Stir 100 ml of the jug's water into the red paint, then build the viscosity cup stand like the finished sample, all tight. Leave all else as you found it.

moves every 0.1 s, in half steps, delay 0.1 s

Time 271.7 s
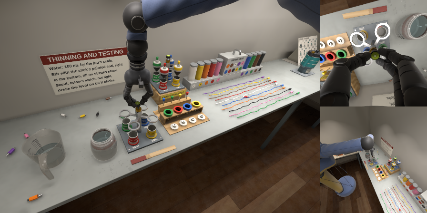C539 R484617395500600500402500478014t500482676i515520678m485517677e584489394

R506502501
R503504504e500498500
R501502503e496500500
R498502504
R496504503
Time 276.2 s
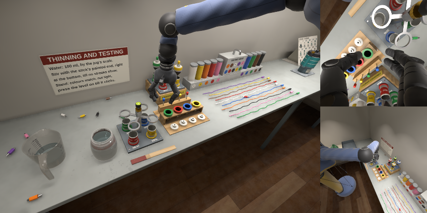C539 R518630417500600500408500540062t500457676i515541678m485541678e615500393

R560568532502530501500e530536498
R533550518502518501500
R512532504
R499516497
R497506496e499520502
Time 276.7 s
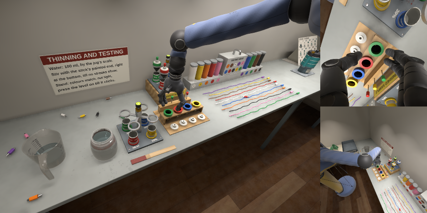C539 R527642422500600500415500553062t500457676i515541678m485541678e619506393

R499500497500500500500e502518501
hold
hold
hold
R495510497
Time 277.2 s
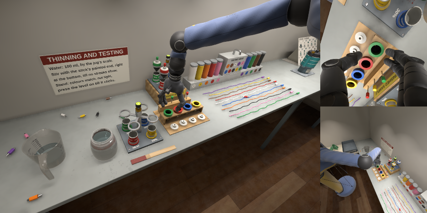C539 R527643422500600500415500553062t500457676i515541678m485541678e620508393

R492524498
R491538500
R492542498
R495532497
R499518497
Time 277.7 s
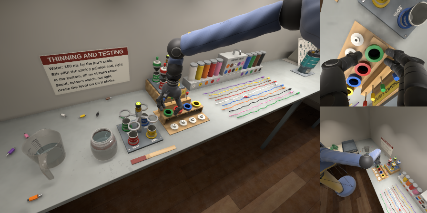C539 R525652422500600500415500553062t500457676i515541678m485541678e615513394

R499506497
R500504496
hold
hold
hold
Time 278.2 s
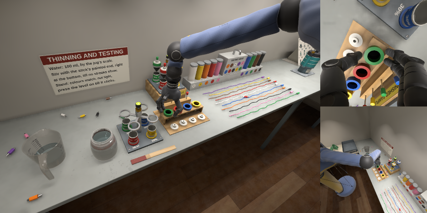C539 R525654422500600500415500553062t500457676i515541678m485541678e615514394

Ri500500501
Rt500504500i500497501m500496500
Rt500505500i500496500m500495500
Rt500505500i500495500
Rt500505500i500495500m500495500
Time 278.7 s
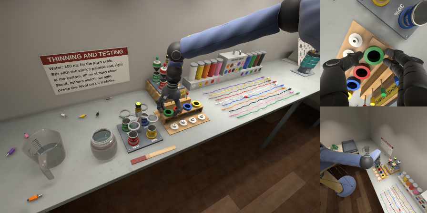C539 R525654422499600500415499553055t500461677i515539678m485537678e615514394

Rt500505500i500495500m500495500
Rt500505500i500495500m500495500
R501498498501500498500t500499500i500495500m500501500
Ri500495500
Rt500504499i500499500m500497499
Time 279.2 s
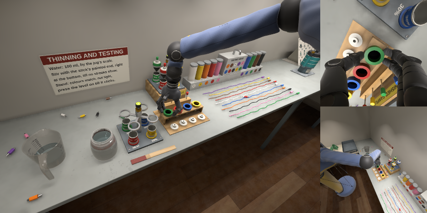C539 R525654422500600500415500553051t500462677i515535678m485536678e615513394

Rt500511498i500496499m500493499
Rt500515496i500493498m500490498
Ri500492498
R499494497t500513497m500490498
R499472497t500512497i500491498e496486500
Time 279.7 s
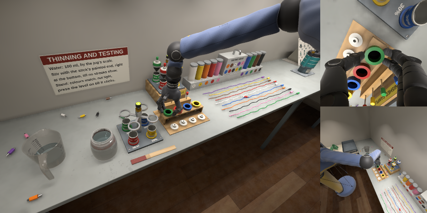C539 R525654422500600500415500553047t500465676i515535678m485535678e615513394

R496444498
R483412502500494500500
R462398507500486500500
R426406515501472498500e437456507
R398424520499460497500e401456510
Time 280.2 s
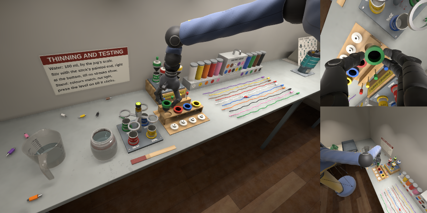C539 R517634424499600501410499543047t500465676i515535678m485535678e611504394

R385436515499454497500e384458508
R384440504501450498500
R385442481503446499500
R389450458502444501500
R398470432500444500500e409476492
